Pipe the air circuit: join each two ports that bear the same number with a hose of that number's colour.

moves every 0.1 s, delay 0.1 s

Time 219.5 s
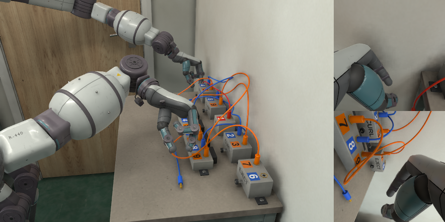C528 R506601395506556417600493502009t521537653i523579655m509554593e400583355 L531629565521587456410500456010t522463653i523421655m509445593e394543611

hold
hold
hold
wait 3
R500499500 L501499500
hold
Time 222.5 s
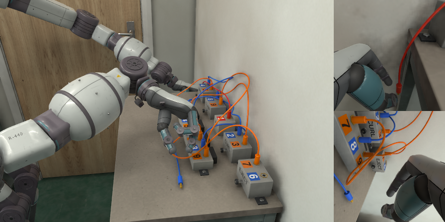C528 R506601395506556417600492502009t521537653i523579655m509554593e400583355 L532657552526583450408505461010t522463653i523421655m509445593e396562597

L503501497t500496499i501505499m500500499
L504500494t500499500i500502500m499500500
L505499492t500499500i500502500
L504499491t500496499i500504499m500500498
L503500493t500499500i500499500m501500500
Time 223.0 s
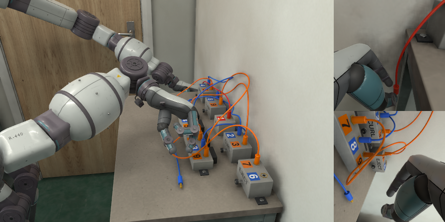C528 R506601395506556417600492502009t521537653i523579655m509554593e400583355 L533657550526583450408505461007t522462653i524424655m508445593e398563595

L502500496
L501500497
hold
L500500499
hold
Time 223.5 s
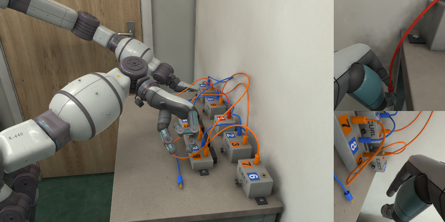C528 R506601395506556417600492503009t521537653i523579655m509554593e400583355 L534657548526583450408505461006t522461653i524423655m509445592e398564594

hold
L501499501t500498500i500504500
Lt500496500i501505500
Li501506500
Lt500496500i501506500
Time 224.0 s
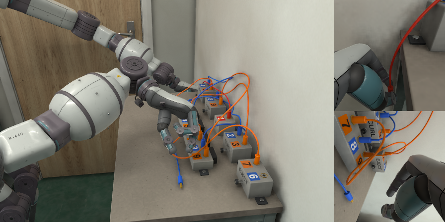C528 R506601395506556417600492502009t521537653i523579655m509554593e400583355 L534657548526583450408505461002t522458653i524426655m509445592e398563594

Lt500499500i500503499
L500499500t500495498i500506497m500500498
L500497502t501490497i502510496m500501496
L499494503t501489496
L498491505t501489497i502510497m500500496
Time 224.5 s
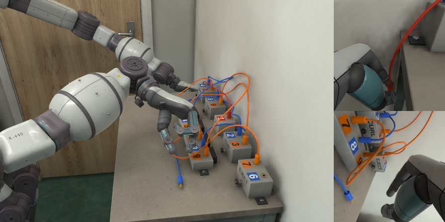C528 R506601395506556417600493502009t521537653i523579655m509554593e400583355 L534656549526583451408505461000t522457653i525429654m509446590e398563595

L498490505m500500496
L499493504m500500496
Lm500500496
L500500499
Lm500500496
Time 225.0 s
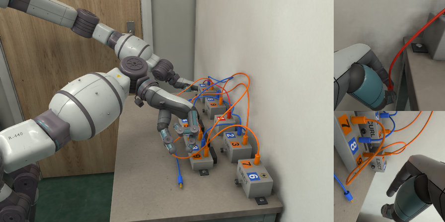C528 R506601395506556417600492502009t521537653i523579655m509554593e400583355 L534653550526583450408505461000t522457653i525429655m509446584e397561597

hold
Lm500499497
L499498501t502487496i502514495m500499498
L499493501t502485495i502516494
L498485502500499501500m500499499
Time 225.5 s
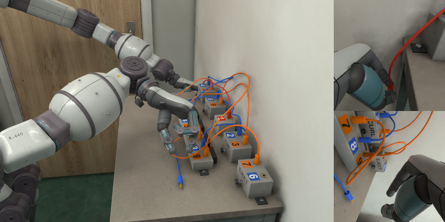C528 R506601395506556417600493502009t521537653i523579655m509554593e400583355 L533653550526583450408505461000t522457653i525429655m509445580e397561598

L496472504t502484495i502516494e495484517
L494460504e492477523
L492451503e490473527
L490446501500500501500e489472526
L488444498500500502500e489471525
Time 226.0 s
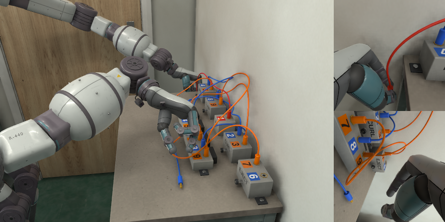C528 R506601395506556417600492502009t521537653i523579655m509554593e400583355 L531635552526583451409505460000t522456653i524429654m509444579e392551609

L489442494e491470521
L488446489500500502500e494472518
L488446483500500503500e496474514
L487448476501500503500e500476509
L488450471501500503500e504478504
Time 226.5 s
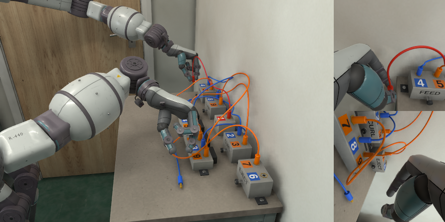C528 R506601395506556417600493502009t521537653i523579655m509554593e400583355 L524608547524584452409502459000t522456653i524429654m509444579e389538618

L489457463501500503500e509482498
L490465457501500504500e515487493
L491473450501499504500e520491487
L492483446500499504500e524496481
L494492443500499503500e526501476
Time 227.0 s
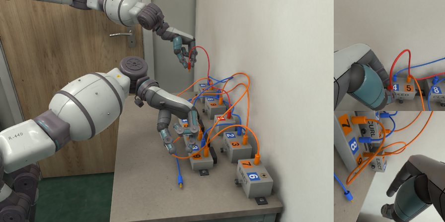C528 R506601395506556417600493502009t521537653i523579655m509554593e400583355 L518590527520586454410498457000t522456653i524429654m509444579e396532613

L496505444501499503500e527507472
L497520447e525514469
L498528454501500502500e520518470
L499532466e514519476
L500531479e509518482
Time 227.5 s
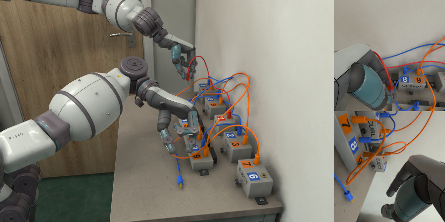C528 R506601395506556417600492502009t521537653i523579655m509554593e400583355 L516596501517588455410495457000t522456653i524429654m509444579e407539599

L500525489e504514490
L501512495
L500506499
L499503500
hold
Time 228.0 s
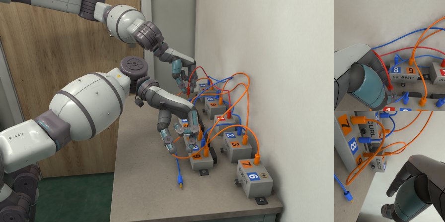C528 R506601395506556417600492502009t521537653i523579655m509554593e400583355 L516605497517588455410495457000t522456653i524429654m509444579e408543596

hold
L500510500500500499500
L500518499500500498500
L499519499
L500510499
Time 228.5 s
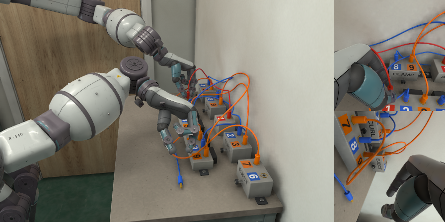C528 R506601395506556417600493503009t521537653i523579655m509554593e400583355 L516610496518587455410496457000t522456653i524429654m509444579e407547596

L499504501
L497503502
L497501503
hold
L499501501
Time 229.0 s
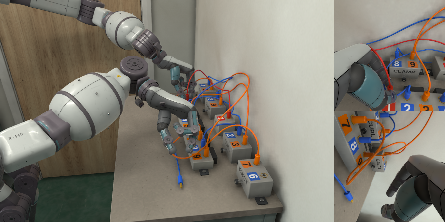C528 R506601395506556417600492503009t521537653i523579655m509554593e400583355 L515611497519587455410497457000t522456653i524429654m509444579e406547596

L499502500
L500504500
L500506500e500500499
L500506500
L500505500
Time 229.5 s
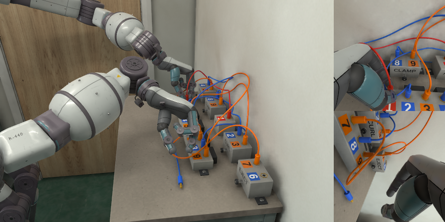C528 R506601395506556417600492502009t521537653i523579655m509554593e400583355 L515612497519587455410497457000t522456653i524429654m509444579e406547596

L500506500
L500506500
L500507500
L500507500
hold
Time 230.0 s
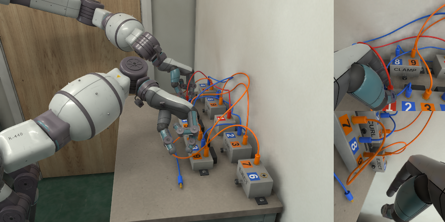C528 R506601395506556417600492503009t521537653i523579655m509554593e400583355 L515614497519587455410497457000t522456653i524429654m509444579e406548596

hold
hold
hold
L500506500
L500507499t501478492i504523491
L500509499501500501500t502476491i505525490
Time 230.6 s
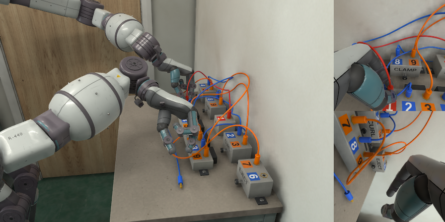C528 R506601395506556417600492502009t521537653i523579655m509554593e400583355 L515614497519587455410497457000t523456653i524429654m509444579e406549596

L499511499
L499513500t502475491
L499515500
L499516500
L499515499
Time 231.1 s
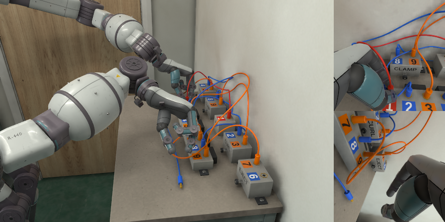C528 R506601395506556417600492502009t521537653i523579655m509554593e400583355 L515616497519587455410497457000t523456653i525430654m509444579e406549595

hold
hold
hold
L500509499
L500505499
L500501499e503495500
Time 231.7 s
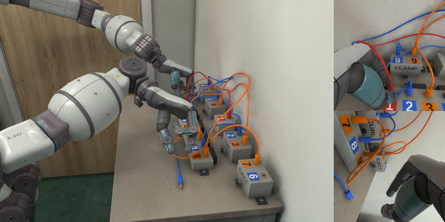C528 R506601395506556417600492503009t521537653i523579655m509554593e400583355 L515615497519587455410497457000t523456653i525430654m509444579e406550595

L500499500
L500500500500500501500
L500503500
hold
hold
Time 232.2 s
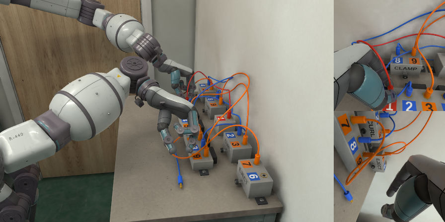C528 R506601395506556417600492502009t521537653i523579655m509554593e400583355 L515615497518588455410496456000t523456653i525430655m509444579e406548595

hold
hold
L500500500
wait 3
Rt500501500i500499500 L500501500i505526489
L500502500t501480493i503520492m500501502
L499503500t500492497i501506497m500502505
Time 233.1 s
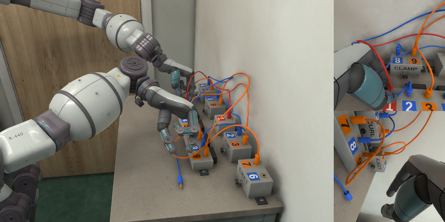C528 R506601395506556417600492502008t521538653i523578655m509554593e400583355 L515615497518588455410496456000t522457653i524430655m509444579e406548595

Lt499503500i499494500m500503509
Lt499506500i499492500m499500511
Lt499507501i499492501
Lt499506501
Li500499500m500500502
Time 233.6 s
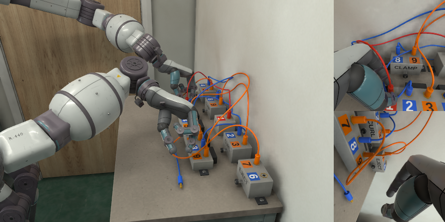C528 R506601395506556417600492503008t521538653i523578655m509554593e400583355 L515616498518588455410496456009t522462653i523421655m508445591e406549595

hold
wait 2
R500501500 L499497501
R500502500 L498491504t499500500
R500503500500499500500 L496479509t500499500
R499504500 L494469514501500501500t500498500e496480516
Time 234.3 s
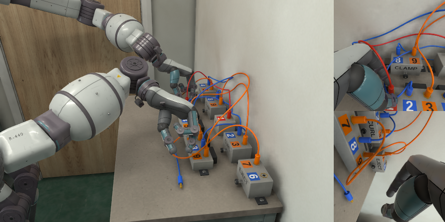C528 R506601395506556417600492503008t521538653i523578655m509554593e400583355 L515613498518588455410496457010t521464654i524421655m508446592e405547597

R499506500499498500500 L491458518504501502500e497470518
R499508500500497500500 L488453520508502503500e499462518
R499509499500496500500 L486452521512503505500e501459515
R498510499500495500500 L483457521515504507500e503458511
R499509499500495500500 L484464518517505507500e506462505
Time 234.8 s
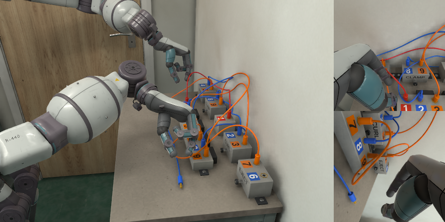C528 R506605395510556418599493507008t521538653i523578655m509554593e398583353 L509592508513593466409498458008t521462653i524421655m508446592e405530606

R499508500500494500500 L485474515518505507500e508466499
R499508500500494500500 L486485511519505508500
R499507500500495500500 L488490509519505507500
R499507500501495500500 L489496507519505507500
R499506500500495500500 L490500506519505506500
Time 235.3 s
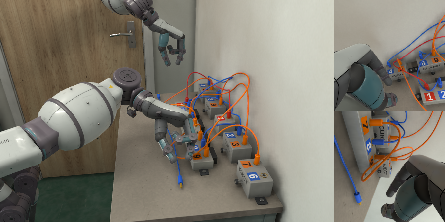C528 R506608395518555419598492517008t521538653i523578655m509554593e394582349 L501583516502600495406500465008t521462653i524421655m508446592e409517603

R500505499500495500500 L491501505520505505500e516482483
R499506499500495500500 L491504504520505505500e516484481
R499506499500495500500 L491507504519504505500e515488481
R499504500500495500500 L491509503519504504500e515491480
R499505500500495500500 L491513503519505504500
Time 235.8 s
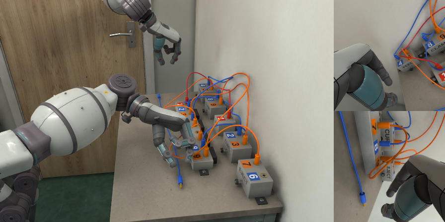C528 R506611395525555420596492525008t521538653i523578655m509554593e391580345 L496584521495596528404502473008t521462653i524421655m508446592e416510595

R499505500501495500500 L491516503520505504500
R500505499501495500500 L492517504520505503500
R499506499500495500500 L491521503519505502500
R499508500500494500500 L491526503519504502500e514504475
R499507500500494500500 L491531503519504502500e514507472
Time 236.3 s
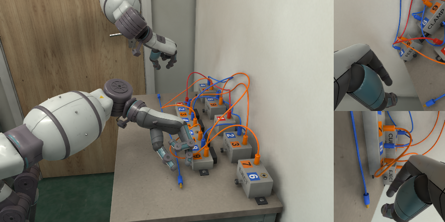C528 R506614395532555423594492533008t521538653i523578655m509554593e388578341 L492593524494581558402505483008t521462653i524421655m508446592e423511584

R500508499500495500500 L492538504519504502500e514514471
R499510499500495500500 L492546504519505501500e513523470
R499512500500496500500 L492549503516504501500e511527472
R500507500500496500500 L495542502512503500500e507525475
R500505500 L498530501507502500500
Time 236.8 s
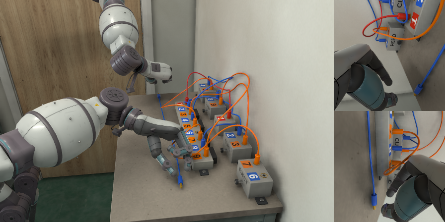C528 R506618395538555426591492541008t521538653i523578655m509554593e386577338 L488612527497559580401507491008t521462653i524421655m508446592e429521570

R499504499 L498521500
L499510500
R500501500
hold
R500501500
